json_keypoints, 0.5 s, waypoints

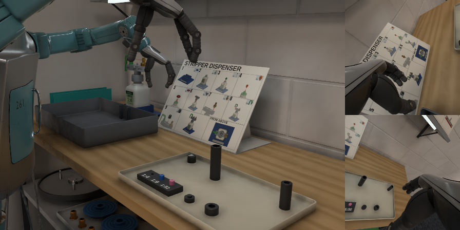R 501 -281 334, 0 0 -100, 100 0 0, 96, tips 15 -12 123, 21 106 124, 4 106 125. L 534 298 194, -1 0 -100, -99 12 1, 46, tips 15 -16 125, 24 -77 126, 7 -77 126. Base. Camera 449 -960 381, 10 97 -23, 99 -11 1
{"right": {"points": [501.4, -280.5, 454.5, 443.4, -280.5, 334.5, 559.4, -280.5, 334.5], "thumb": [15.0, -11.9, 123.1], "index": [21.2, 105.6, 124.3], "middle": [4.1, 106.2, 125.3]}, "left": {"points": [535.3, 297.0, 314.1, 501.7, 301.5, 194.4, 567.1, 293.7, 193.8], "thumb": [14.8, -16.1, 124.7], "index": [23.9, -77.1, 125.6], "middle": [6.9, -76.8, 125.8]}, "base": [0.0, 0.0, 0.000]}

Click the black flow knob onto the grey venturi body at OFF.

{"right": {"points": [501.6, -280.8, 453.9, 443.6, -280.8, 333.9, 559.6, -280.8, 333.9]}, "left": {"points": [579.4, 124.5, 241.6, 549.0, 138.8, 121.7, 609.0, 111.3, 121.4], "thumb": [15.0, -15.8, 124.7], "index": [23.8, -76.8, 125.5], "middle": [6.9, -76.9, 125.9]}, "base": [0.0, -0.1, 0.000]}
